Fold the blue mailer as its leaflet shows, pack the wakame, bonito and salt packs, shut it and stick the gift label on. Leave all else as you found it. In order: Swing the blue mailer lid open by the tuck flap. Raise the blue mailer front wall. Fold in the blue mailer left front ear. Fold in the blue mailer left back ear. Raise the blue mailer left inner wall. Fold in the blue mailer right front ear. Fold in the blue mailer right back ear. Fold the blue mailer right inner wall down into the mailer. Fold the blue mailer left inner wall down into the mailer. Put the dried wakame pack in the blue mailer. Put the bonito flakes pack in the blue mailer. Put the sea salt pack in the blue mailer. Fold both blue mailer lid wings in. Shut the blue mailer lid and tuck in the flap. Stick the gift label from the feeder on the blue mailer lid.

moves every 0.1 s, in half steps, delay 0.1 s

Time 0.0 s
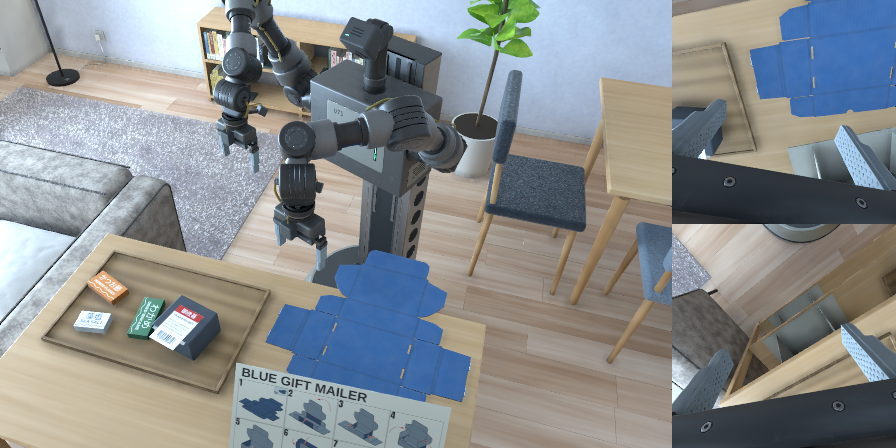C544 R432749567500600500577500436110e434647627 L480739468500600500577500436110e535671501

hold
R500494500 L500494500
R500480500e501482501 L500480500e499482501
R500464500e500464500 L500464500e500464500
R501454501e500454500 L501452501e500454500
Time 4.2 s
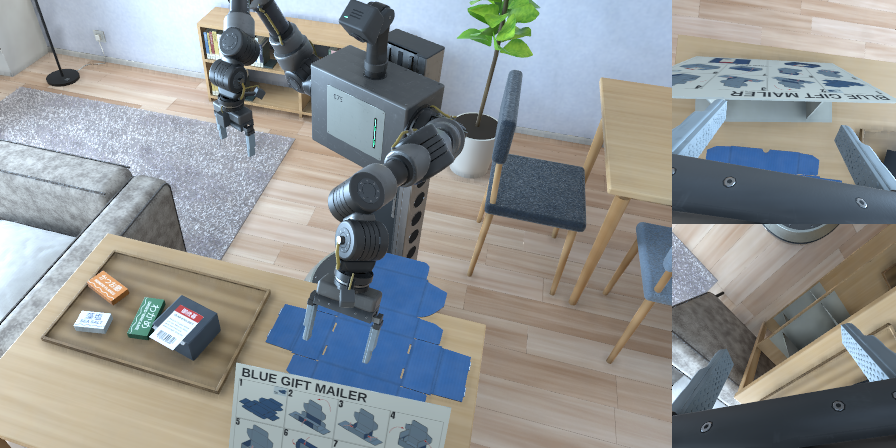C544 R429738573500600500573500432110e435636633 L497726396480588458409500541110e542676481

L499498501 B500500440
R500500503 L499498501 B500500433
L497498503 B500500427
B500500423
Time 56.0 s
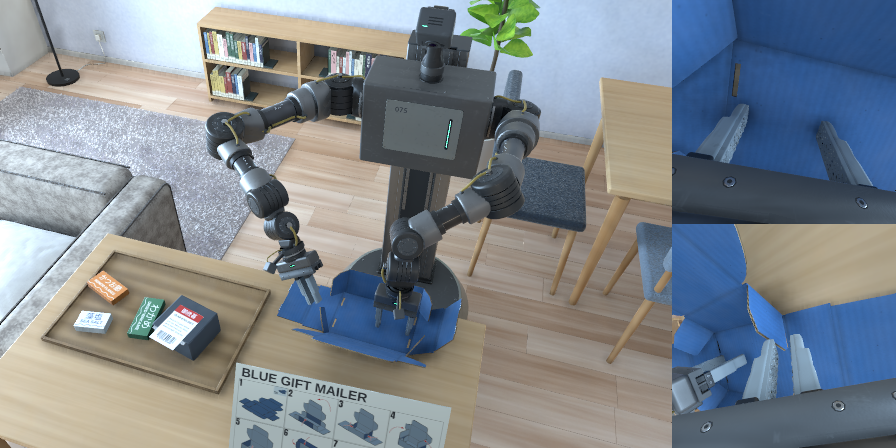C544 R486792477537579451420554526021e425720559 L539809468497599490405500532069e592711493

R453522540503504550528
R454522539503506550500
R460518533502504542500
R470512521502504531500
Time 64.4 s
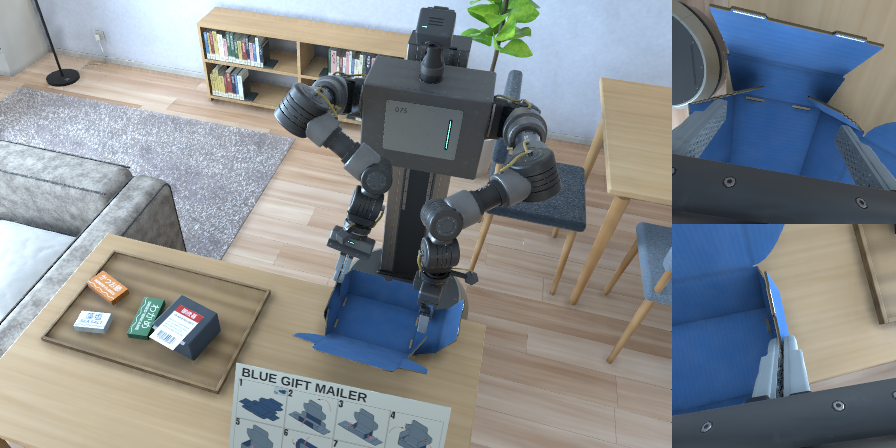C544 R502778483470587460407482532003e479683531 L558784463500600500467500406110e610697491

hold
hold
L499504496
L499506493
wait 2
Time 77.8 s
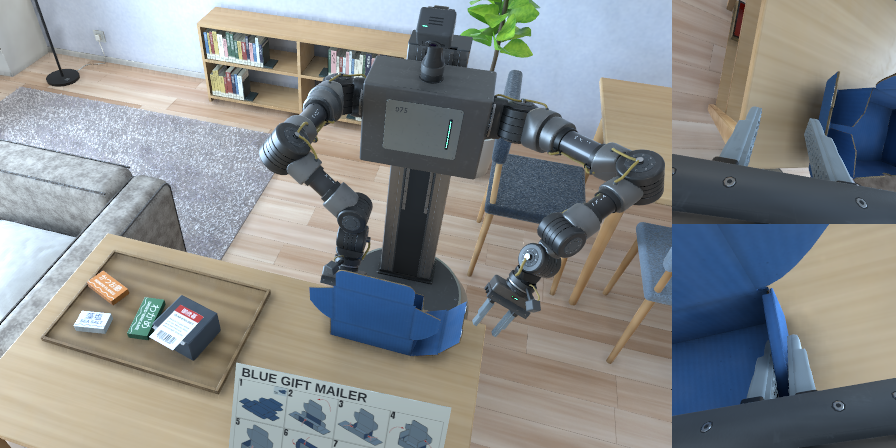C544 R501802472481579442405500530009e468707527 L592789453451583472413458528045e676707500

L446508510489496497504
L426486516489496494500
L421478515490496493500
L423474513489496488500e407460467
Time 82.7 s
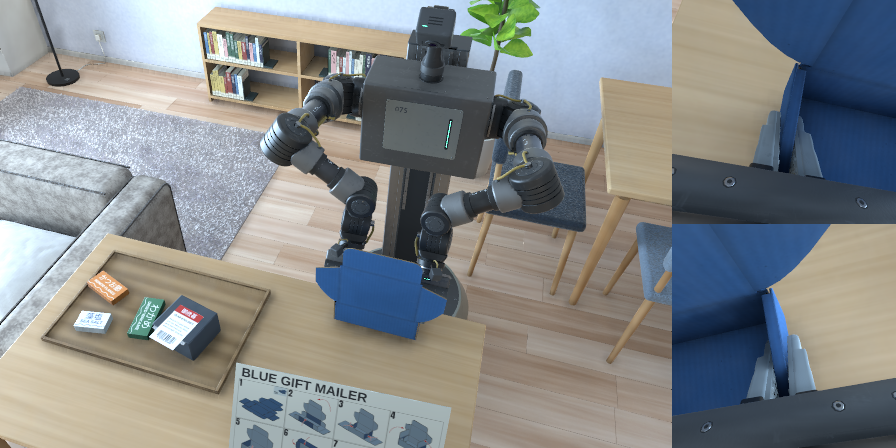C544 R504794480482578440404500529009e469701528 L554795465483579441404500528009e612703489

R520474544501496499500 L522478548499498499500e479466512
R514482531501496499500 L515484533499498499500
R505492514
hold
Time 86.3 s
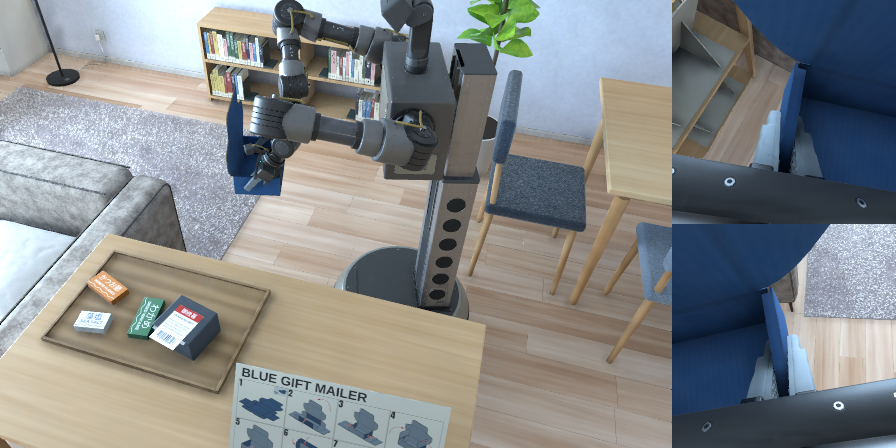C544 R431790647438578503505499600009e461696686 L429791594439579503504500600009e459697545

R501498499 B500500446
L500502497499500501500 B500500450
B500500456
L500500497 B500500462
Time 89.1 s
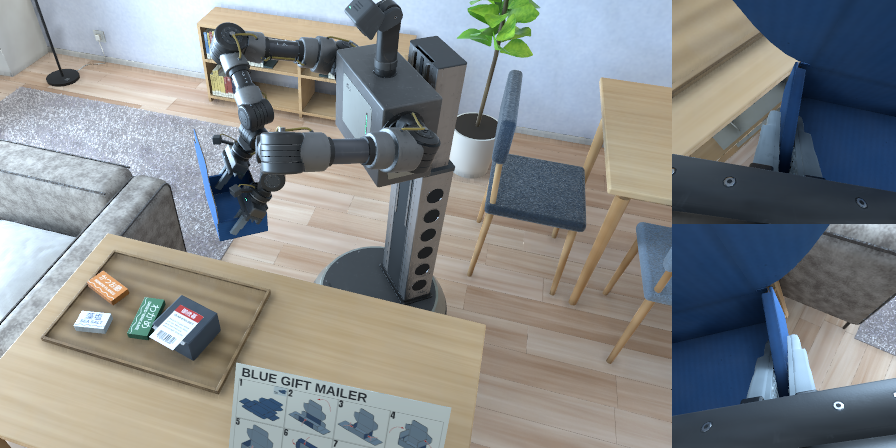C544 R406790585442578477462499593009e419696642 L426791536443579477462500593009e469697509

B522502586
R503498500 B522502585
B522502585
B522502585
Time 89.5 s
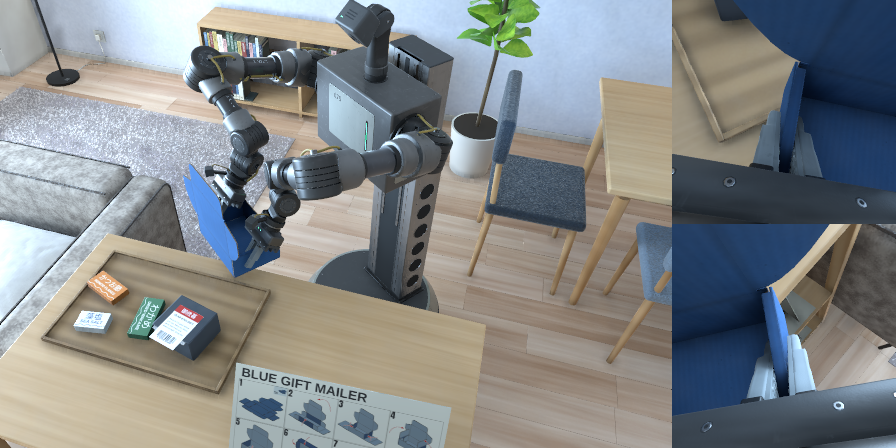C544 R409790546450578463440499580009e408696604 L441791504451579463440500580009e489697488

B521502583
B520502581
B520502580
B519502575
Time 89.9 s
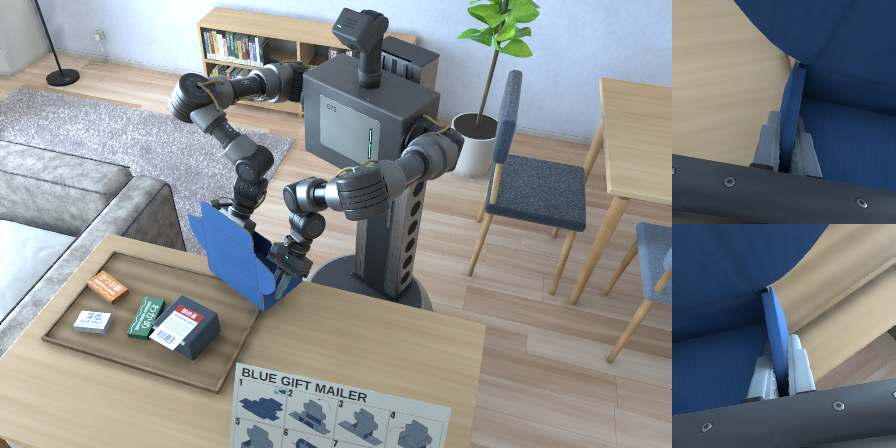C544 R422790510461579452422499563009e406696566 L463791477462579453422500563009e514697474

B518502571
B517502568
B516502563
B515502557
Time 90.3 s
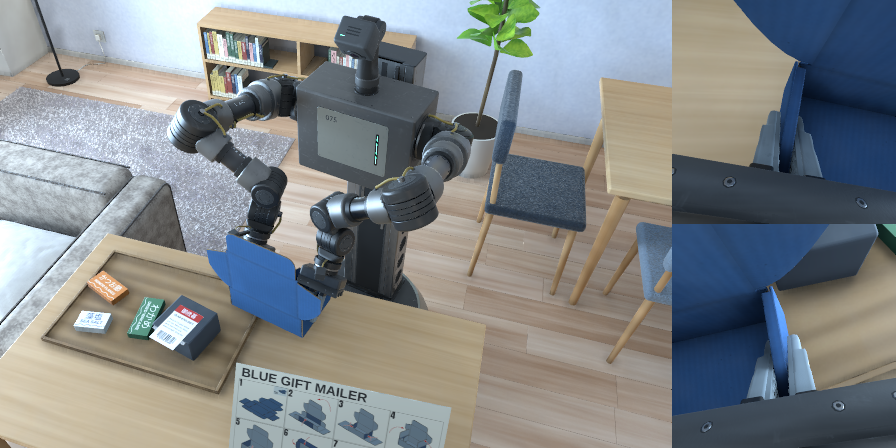C544 R440790483471578445411499545009e413696533 L487791460472579446411500545009e538697467

B514502553
L499500501 B512501547
B510501541
R499498504500500497500 B509501537
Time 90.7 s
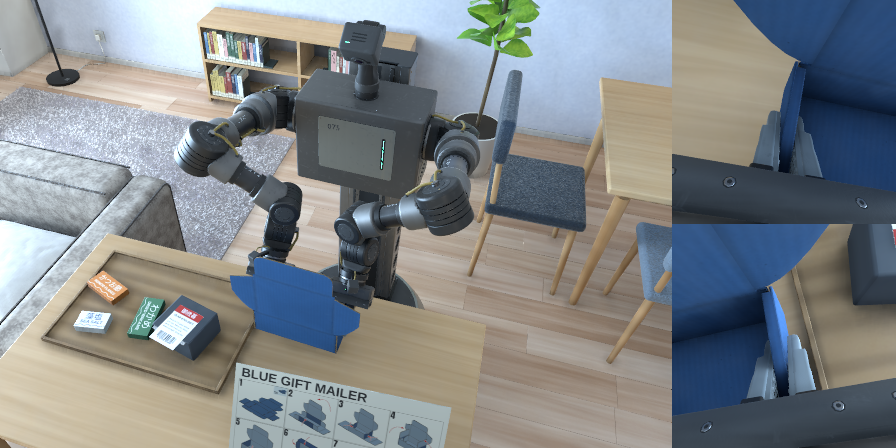C544 R455790466480578441405499531009e422696511 L505791450481579442405500531009e556697465

B507501531
B505501524
B504501517
R496498504 L497500500 B503501511
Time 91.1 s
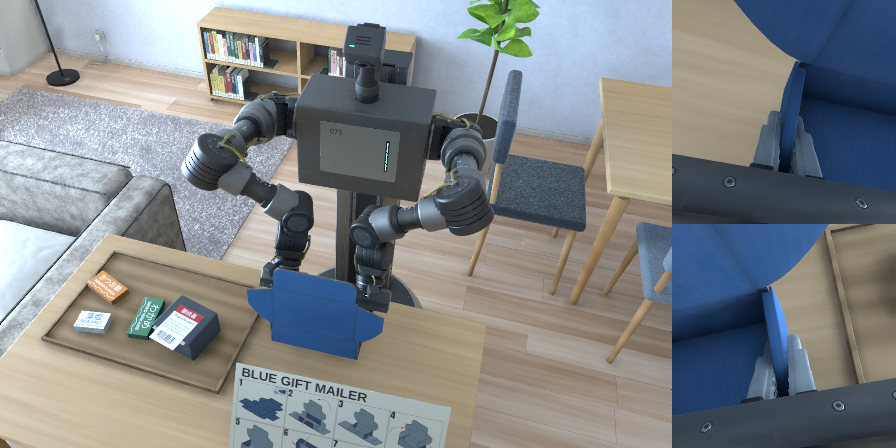C544 R465790458485578440403499523009e428696499 L516791446486579441403500523009e566697465

R497498503
hold
hold
hold
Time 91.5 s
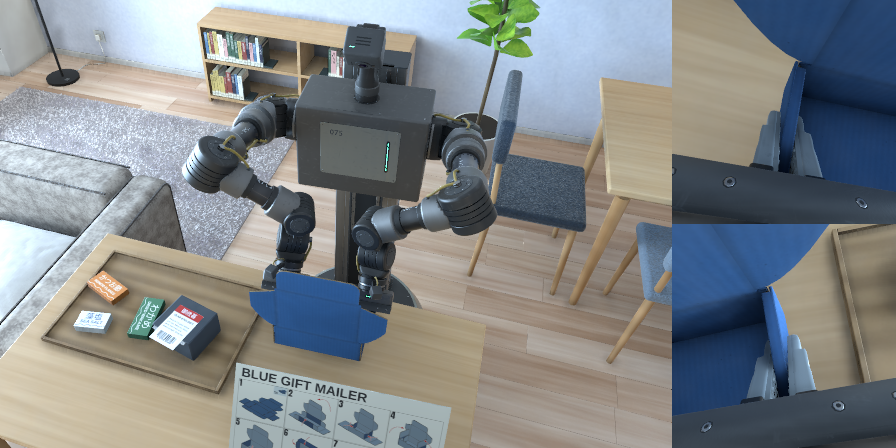C544 R466790457486578440403499523009e430696496 L517791446486579440403500523009e568697465

hold
hold
hold
R499520490500500500500 L499520490500500500500 B500500500
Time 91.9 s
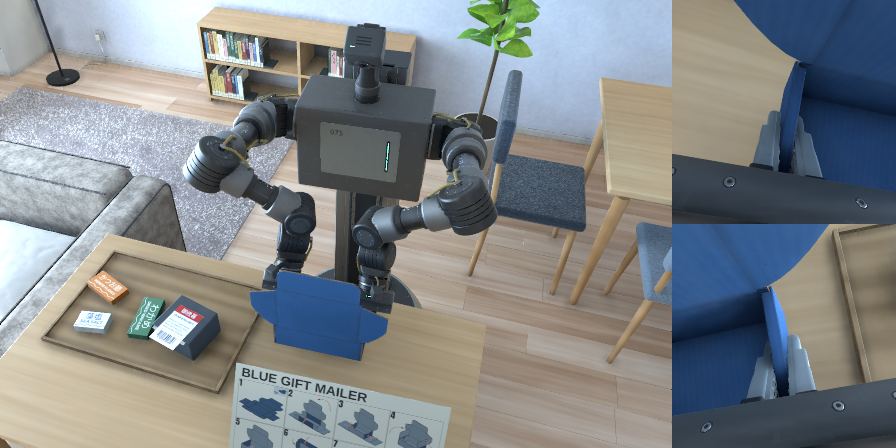C544 R466790457486578440403499522009e430696496 L517791446486579440403500522009e568697465

R498542477 L498540477
R496556470501500499500 L498550469
R498554472 L496546470499498499500
R499538484 L497532483
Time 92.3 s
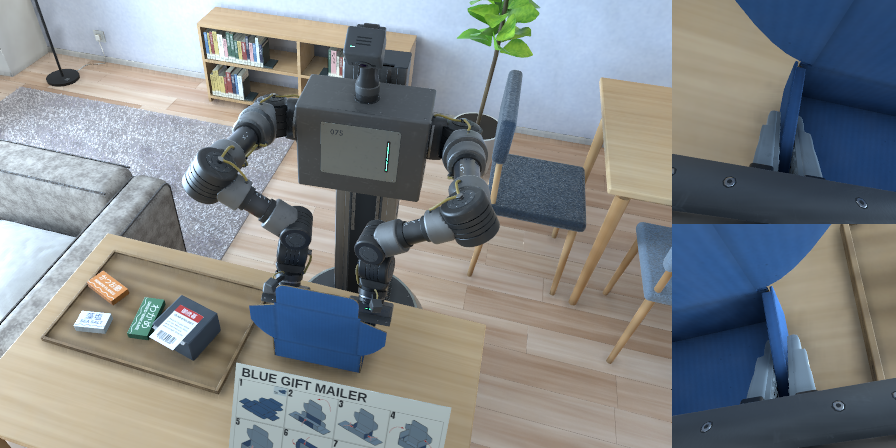C544 R466799452486579440402500522009e428703495 L517799441486580441403500523009e570703464

R499522496500500500510 L499518496497498500504
R500512492500500500504 L496510493
R499516484 L493512484
R497514483 L495512483
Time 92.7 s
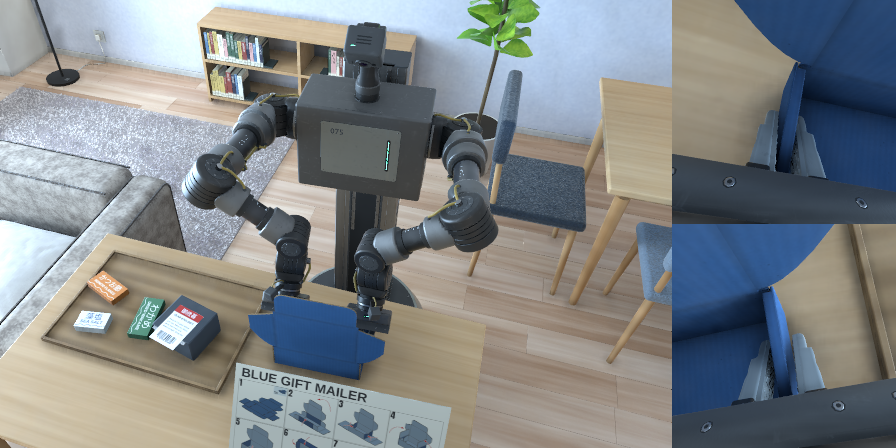C544 R466802451487579441402500522016e427708495 L516803439487580441402500522013e570707463

hold
hold
hold
L499510493496500501500
hold
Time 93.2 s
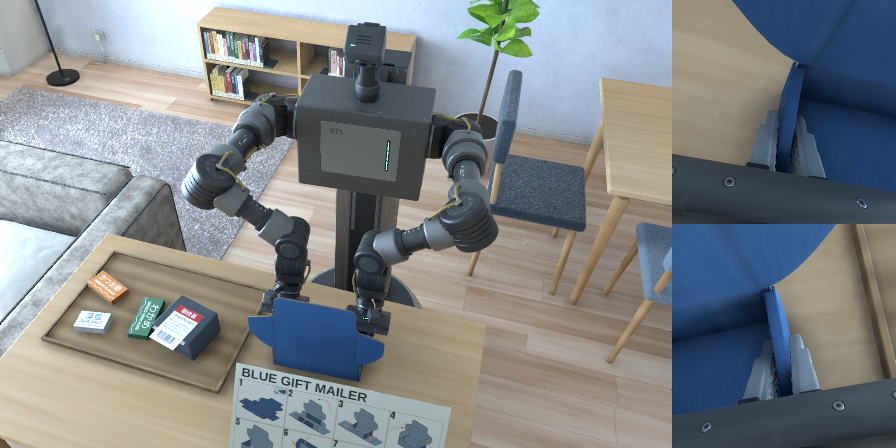C544 R466803450487580441402500522013e427708495 L516803438487580441402500522013e570708463

hold
R496504496496498501513 L501502496496498501513
R497494500496498501525 L503492503496498501525
R500474514 L505476517
R504452533496498501525e510454504 L508454531497500500513e487456510
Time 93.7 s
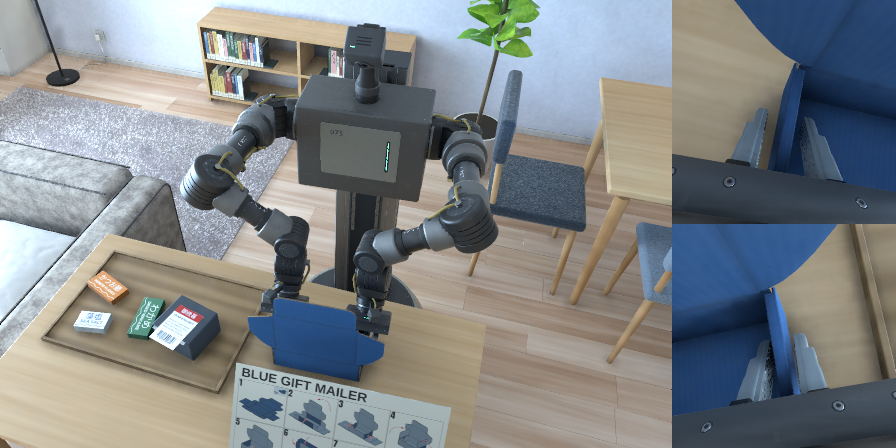C544 R465802450487580441402500521029e426708495 L517802439487580441402500521038e570707463

R505428554e511432512 L515430550497500500500e486434514
R495420564500500500506e504422518 L522420557497506500508e500426517
R458436560504500499500 L530430543496524501500
R420460547507500499505 L539448521496542504508
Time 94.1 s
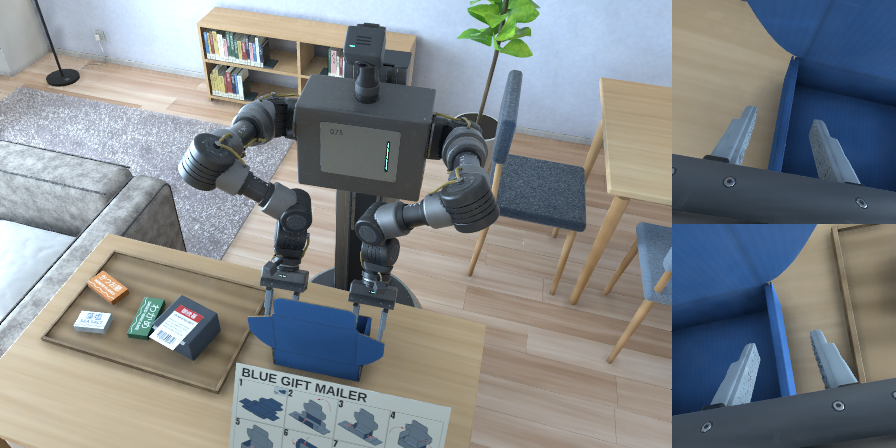C544 R465787461488579440402500520052e427695497 L520788449484578440403500525054e569696466

R400484532510498499500 L542468504494552506500
R396492525510498499500 L543478495494556506500
R396496525510498499506 L544482491494558506508
R395494526510498499500e385510594 L545478492493560507500
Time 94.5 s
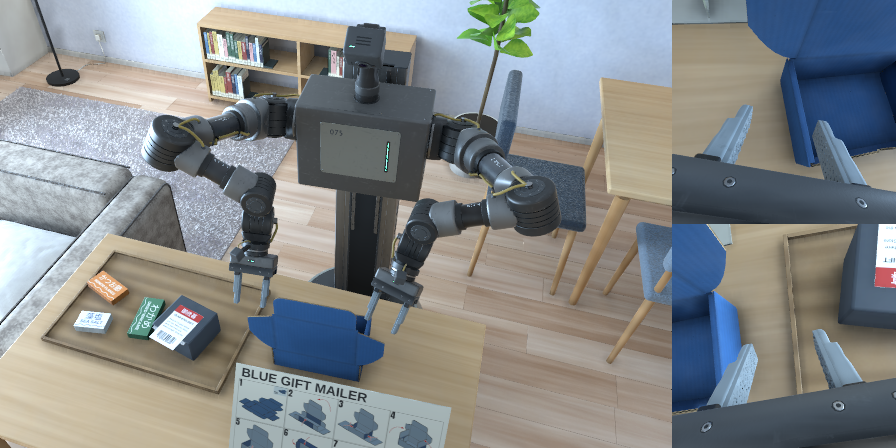C544 R444784468489583445402500519063e404692510 L528781450461576447419499559069e603697467

R388494528510498499506e393510606 L547476494491562508500
R381494529510498499500 L541478494491554508500
R369494532511498497506 L534484495493544507500
R366494531511498497500 L517490497496526504500
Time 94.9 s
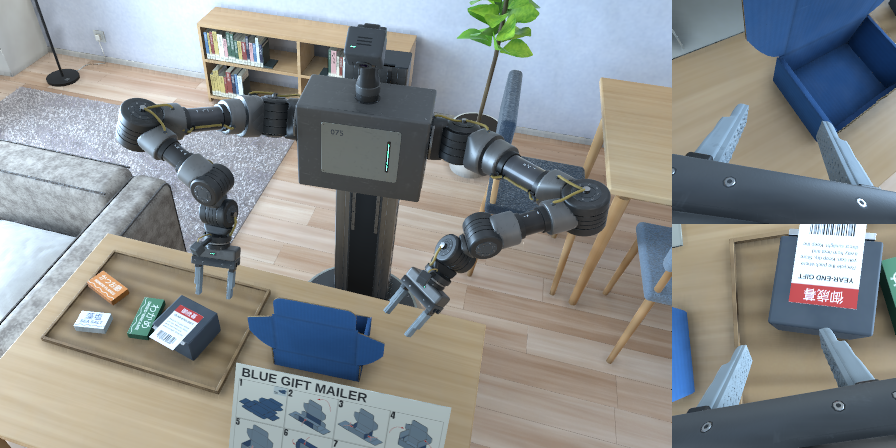C544 R420782474491587451402500517075e381695532 L538777448439571464448500586070e638710480

R366494531513496499505e441526612
R366494531513496499500
R374494530511498497500 L501500499
R392494526510498499500
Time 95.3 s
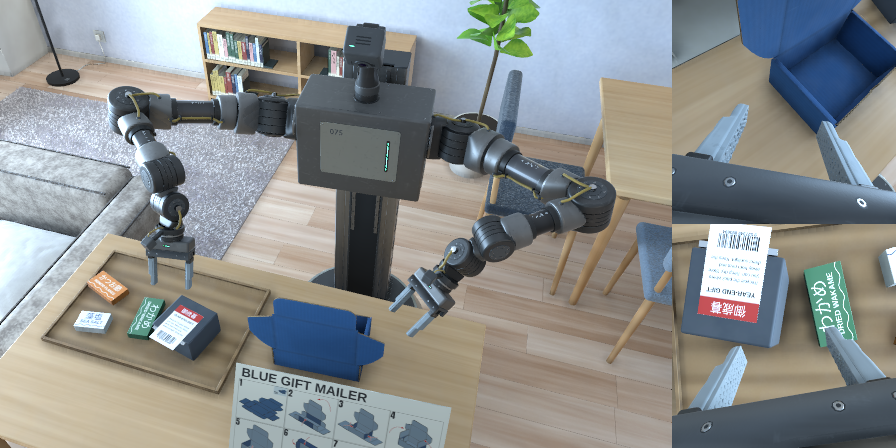C544 R392781480494591459401500515080e367701557 L539776448436570468455500589070e643712484

R419494520507498502500
R455498510504500501500
hold
hold
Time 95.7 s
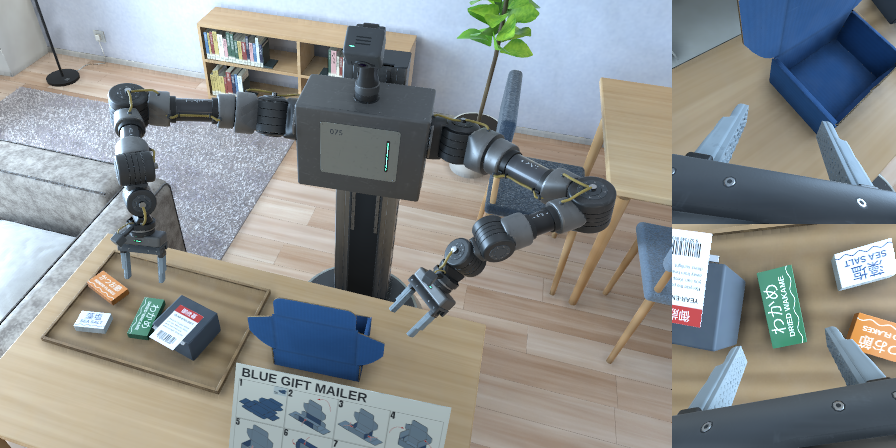C544 R377780484495593463401501514080e363704567 L539776448436570468455500589070e643712484

hold
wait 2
L499500501
L499500504
hold
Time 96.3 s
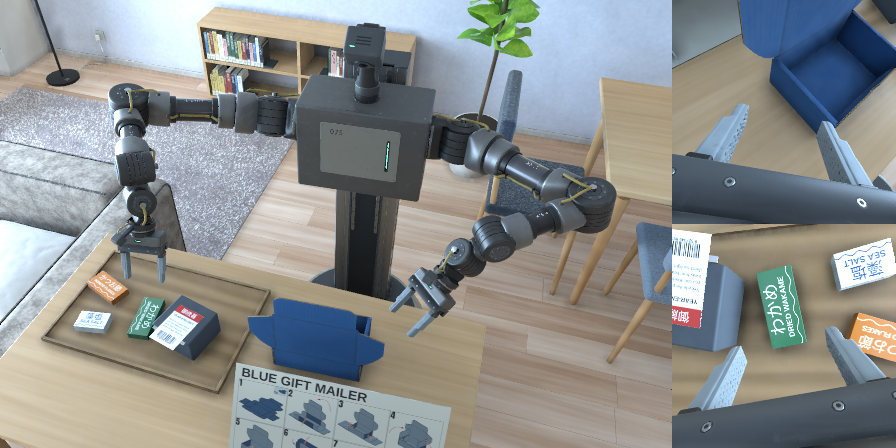C544 R377780484495593463401500514080e364704566 L539776448436570468455500589070e643712484

hold
hold
R497526489507500499500
R496552476516500499500
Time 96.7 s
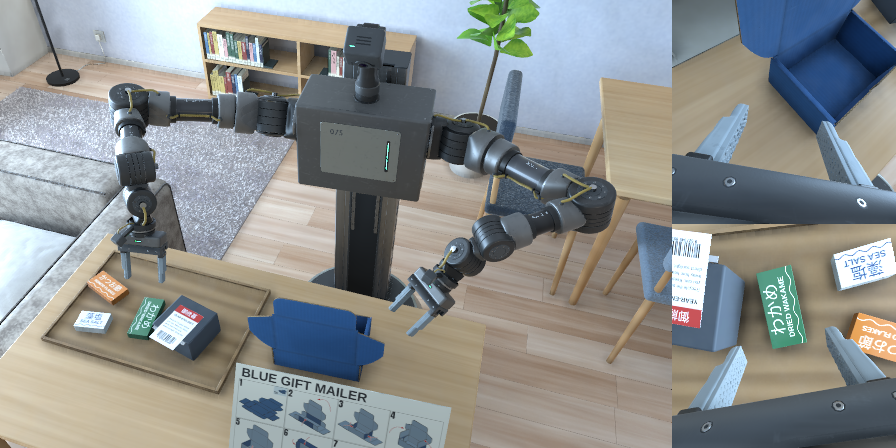C544 R378780484495593463401500514080e364704566 L539776449436570468455500589070e643712484

R496570470520500498500
R496574470518500496500 L500500497
R498572480514500497500
R499564490507500499500
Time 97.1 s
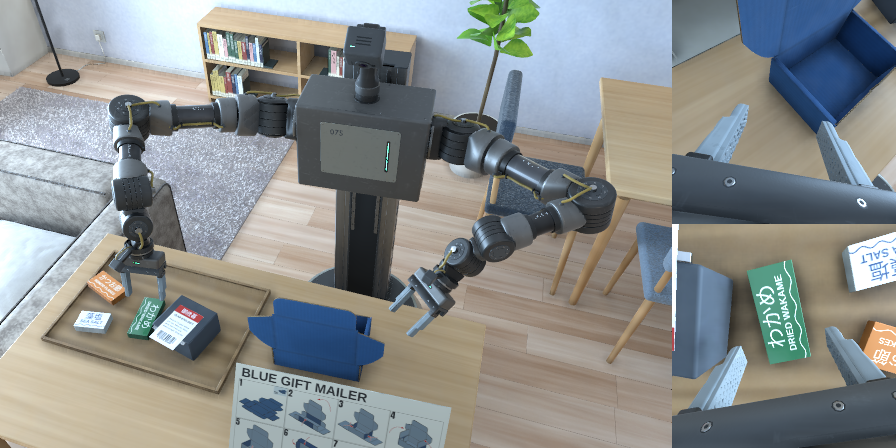C544 R377794478497597475401500514080e367706552 L539776448436570468455500589070e643712484

R500550494503500500500
R499536496503500500500
R500520497
R500506500
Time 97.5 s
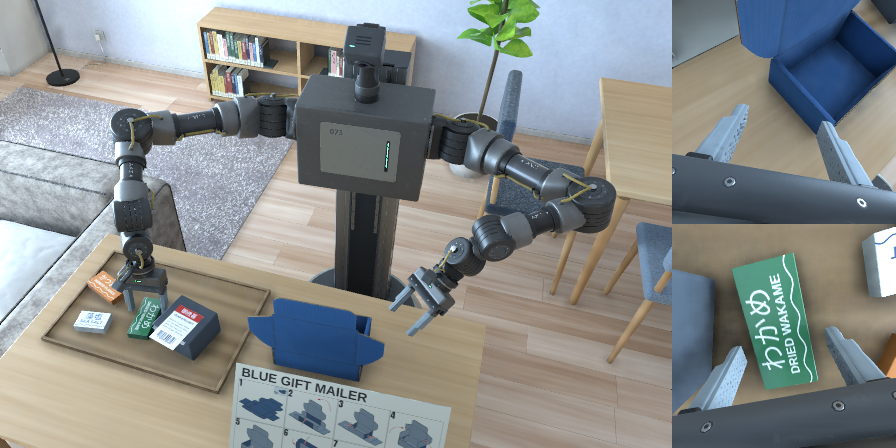C544 R376805476497598479401500514080e369711545 L539776449436570468455500589070e643712484

hold
R500498500499500501471
hold
R500500500500500500500
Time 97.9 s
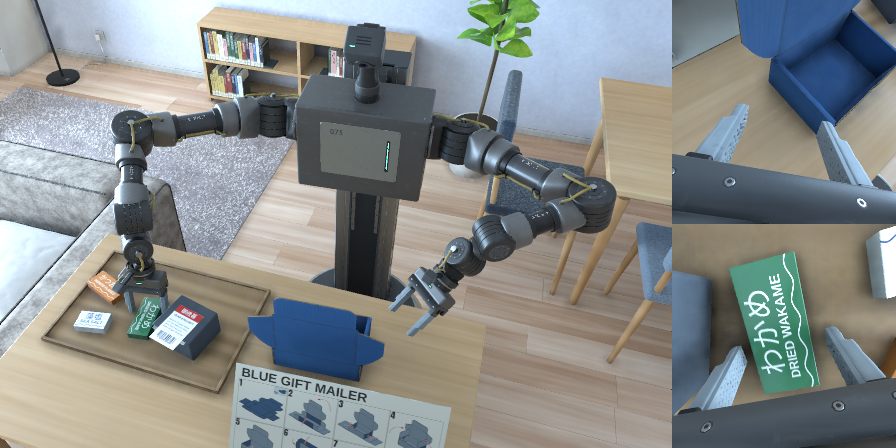C544 R376806476497598479401500514080e369711545 L539776449436570468455500589070e643712484

hold
hold
hold
R500500500500500500490
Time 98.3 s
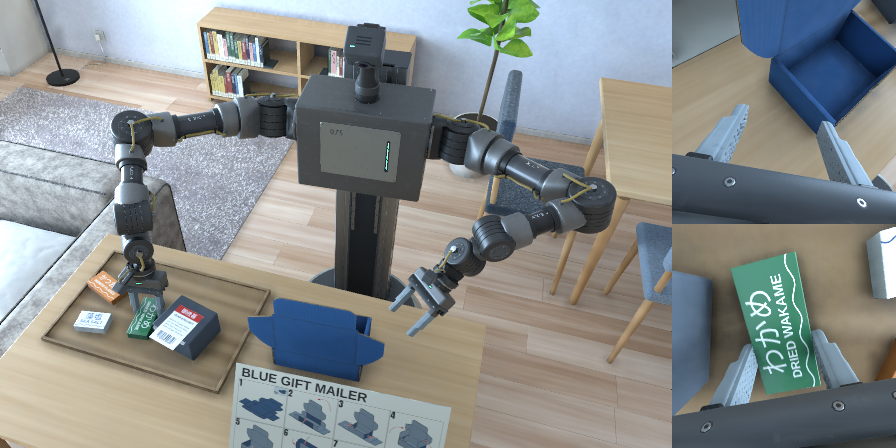C544 R377806476497598480401500514054e369711545 L539776449436570468455500589070e643712484

R500500500500500500490
R500498500500500500490
R500488500
R500474500
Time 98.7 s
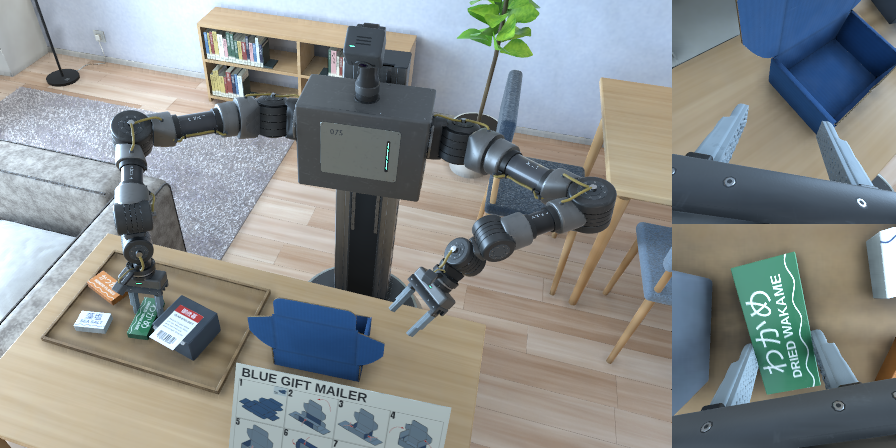C544 R376806476497598480401500514053e369711545 L539776449436570468455500589070e643712484

R500454503
R501438507
R503428509
R501434507
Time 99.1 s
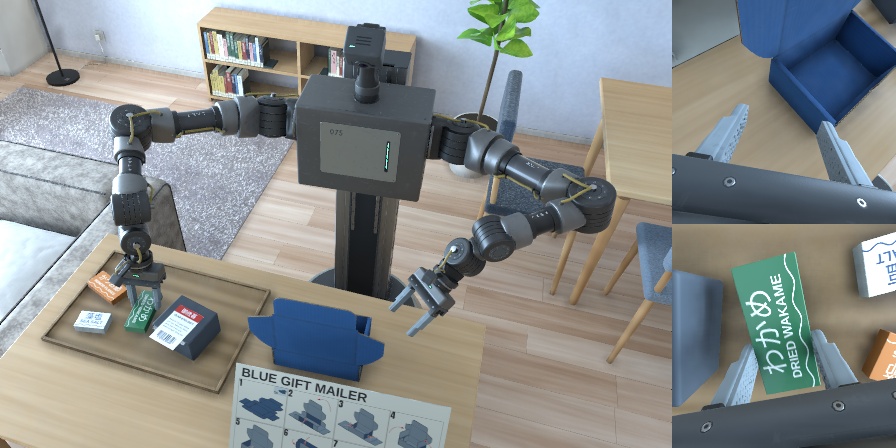C544 R376797477497598479401500514053e369707548 L539776449436570468455500589070e643712484

R501458504
hold
hold
L500500500
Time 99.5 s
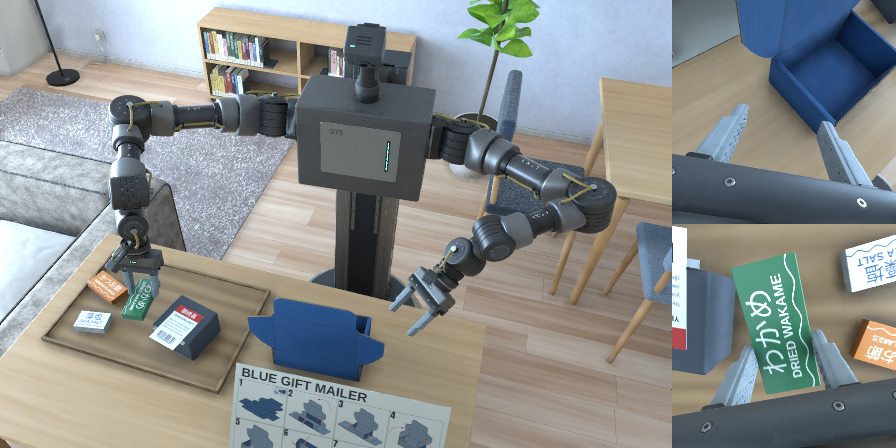C544 R377788478497598480401500514053e369703550 L539776449436570468455500589070e643712484

R501494501
R507470513
R521448522e498472521
R562452518497502500500e506470506
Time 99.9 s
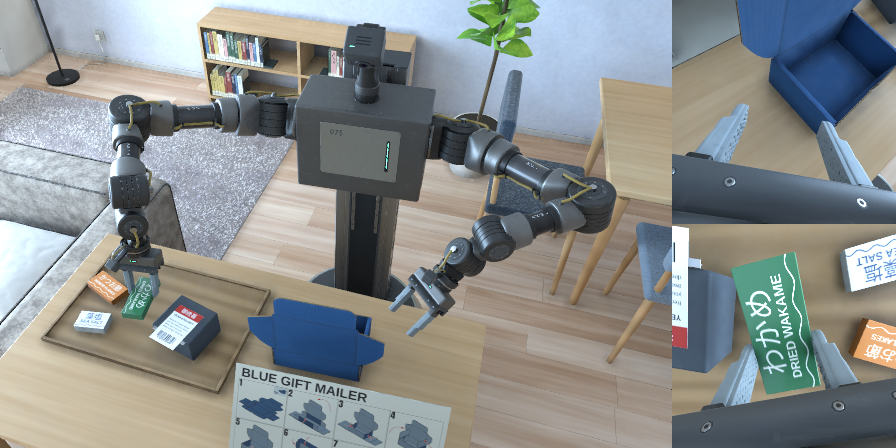C544 R377786479497598480401500514053e368703551 L539776449436570468455500589070e643712484

R606474509e513476482
R632490501499502501500e525478454
R642496494497504500500e535476436
R643496493e545476423
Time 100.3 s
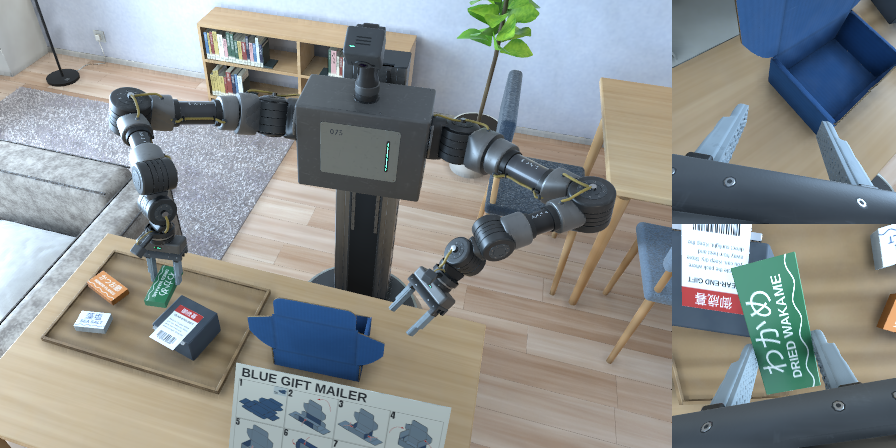C544 R396779481496597478401499516053e371697548 L539776449436570468455500589070e643712484

R643498496497502500500e558474413
R642498497497502500500e574472407
R642498494497504500500e585474404
R639498491e599476404
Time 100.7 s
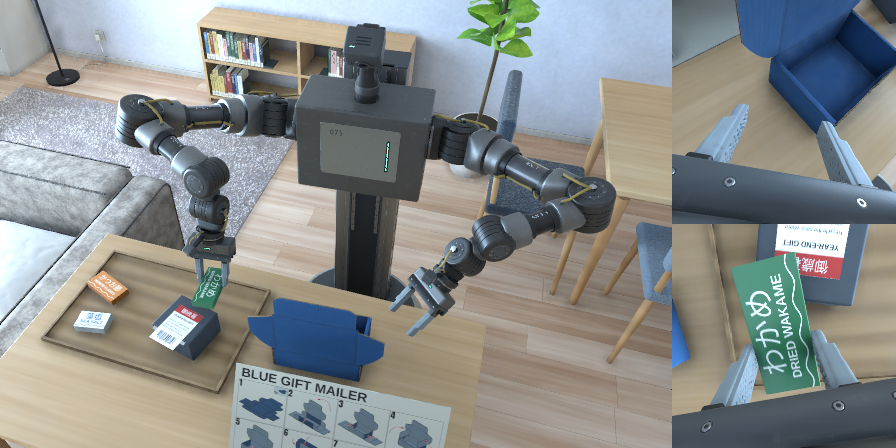C544 R426778480495597475402499518053e383691530 L539776449436570468455500589070e643712484

R636500488499502499500e608480410
R632500481499502499500e613484419
R626502473e616492427
R621506464501500499500e614500437
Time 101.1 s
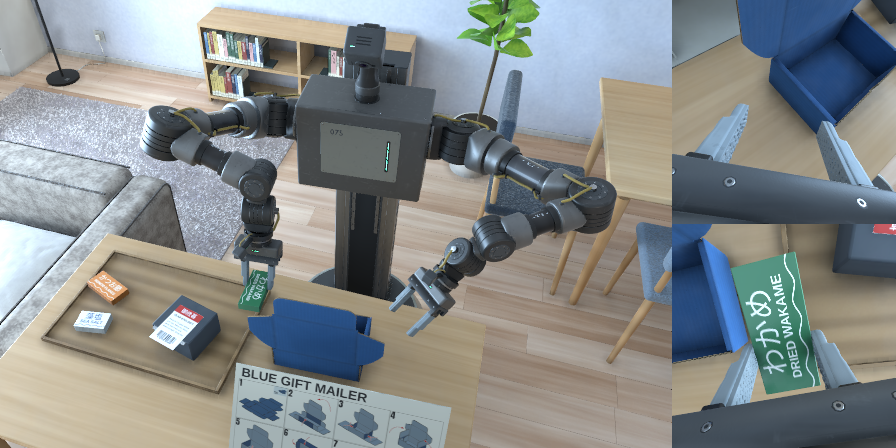C544 R455778477494596474402500520053e406687511 L539776449436570468455500589070e643712484

R617508457503500497500
R614508454504500499500
R613508450504500499500
R613508450
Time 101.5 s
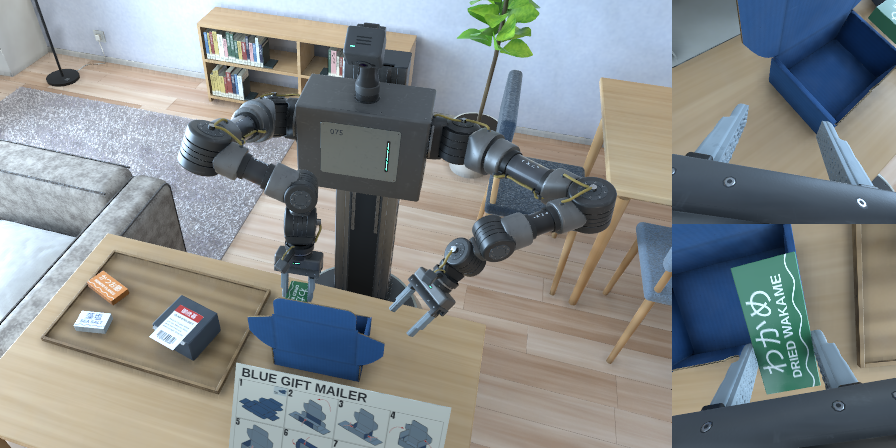C544 R479780469495597477402500521053e430688499 L539776449436570468455500589070e643712484

R607510452501500499500
R579524455501500499500
R546540458501500499500
R516560471e528540489
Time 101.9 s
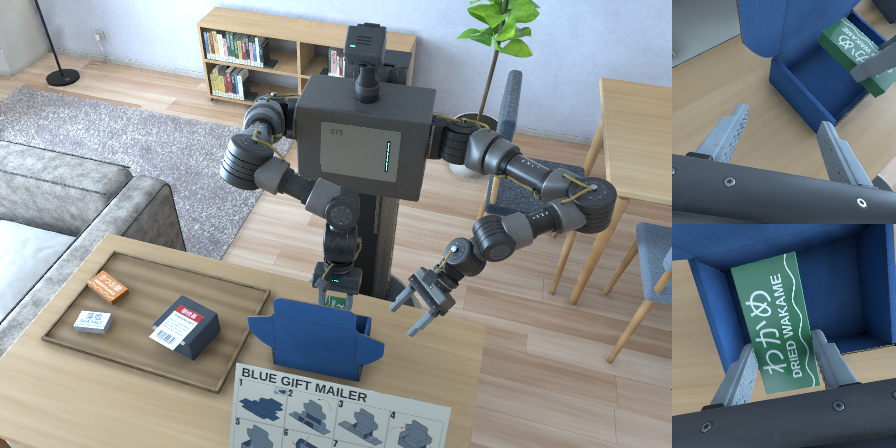C544 R501783459495598480402500521053e452693494 L539776449436570468455500589070e643712484

R500572483
R493576490
R496570493
R497554494
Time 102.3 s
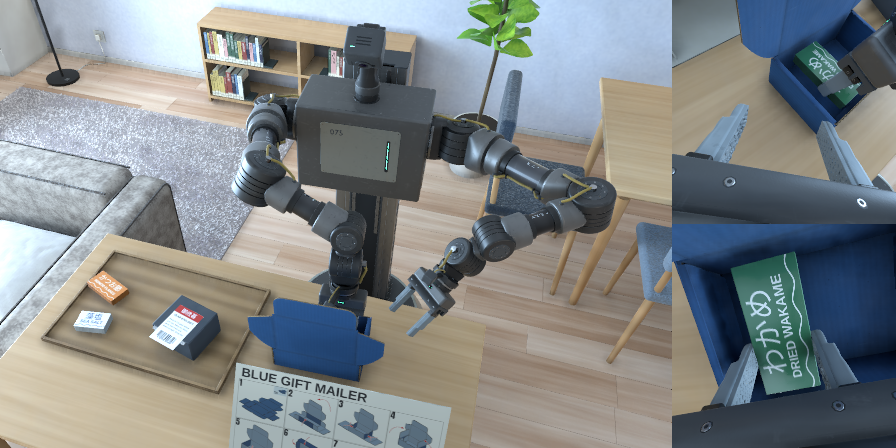C544 R503797454496598480402500521053e456703491 L539776449436570468455500589070e643712484

R499536496
R497522497
R497514500
hold
